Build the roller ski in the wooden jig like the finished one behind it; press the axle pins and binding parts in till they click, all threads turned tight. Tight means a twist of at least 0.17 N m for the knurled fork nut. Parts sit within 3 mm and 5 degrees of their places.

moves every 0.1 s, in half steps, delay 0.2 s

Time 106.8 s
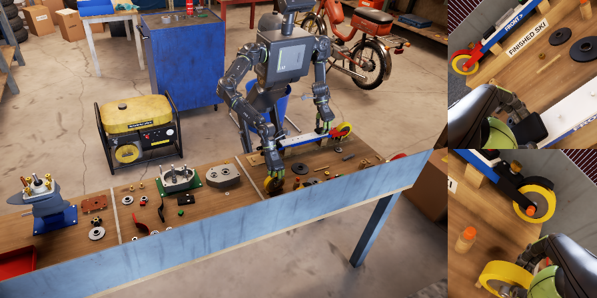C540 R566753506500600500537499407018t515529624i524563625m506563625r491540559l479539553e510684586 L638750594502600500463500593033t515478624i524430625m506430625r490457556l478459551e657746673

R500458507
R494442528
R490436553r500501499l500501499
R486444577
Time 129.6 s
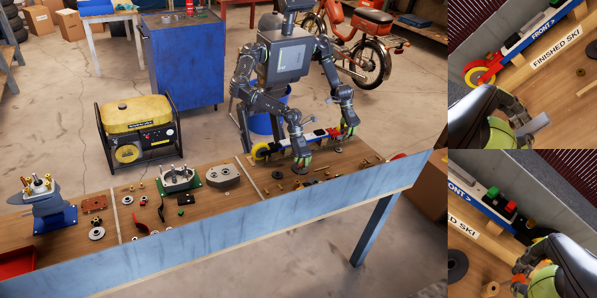C540 R593736509500600499535499407008t515535624i524556625m507560626r490543556l478542551e524678580 L661742572500600500463500593011t515466624i524440625m506440625r490457556l478458551e677731657

B476472501
L488492506498500499500 B468463501
B463458501
R495496504 B461456500
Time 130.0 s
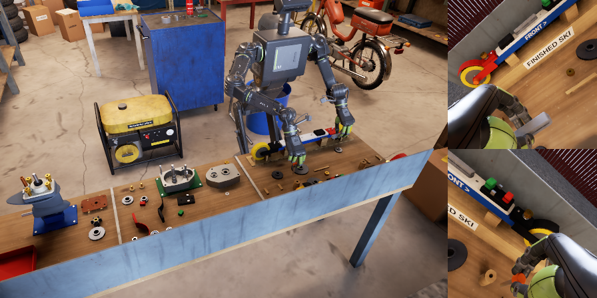C540 R581736514500600499536500407008t515535624i524556625m507560626r490543556l478542551e510678585 L649742577499600500463499593011t515466624i524440625m506440625r490457556l478458551e663731662

B463457501
B467462501
B475471501
B484482500
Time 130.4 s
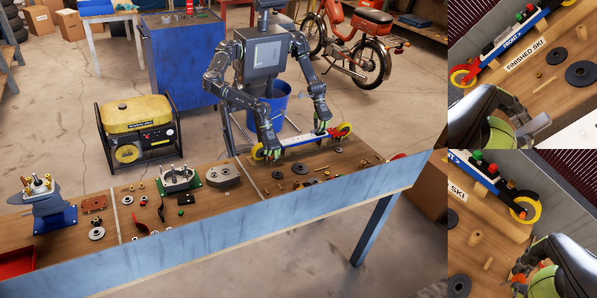C540 R557736522501600499536499407008t515535624i524556625m507560626r490543556l478542551e489678592 L625741585500600500462500593011t515466624i524440625m506440625r490457556l478458551e641731670

B493493500
hold
hold
Rt503527489
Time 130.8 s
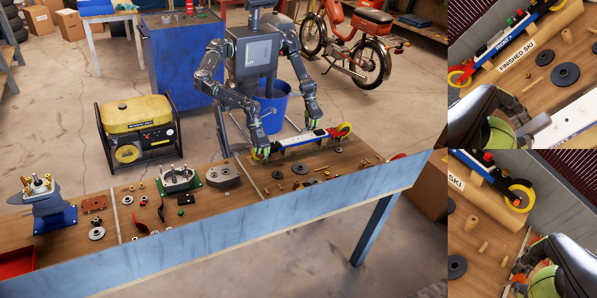C540 R551736524500600499536499407008t515535624i524556625m507560626r490543556l478542551e483678595 L620742587500600500462500593011t515466624i524440625m506440625r490457556l478458551e635731673

hold
hold
hold
hold
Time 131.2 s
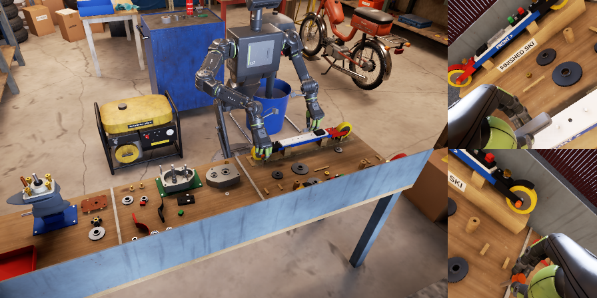C540 R552736524500600499536499407008t515535624i524556625m507560626r490543556l478542551e482678595 L620741587500600500462500593011t515466624i524440625m506440625r490457556l478458551e635731672

hold
hold
R499476512486496499500 L499514502
R496458525470492497500 L496530502500502497500
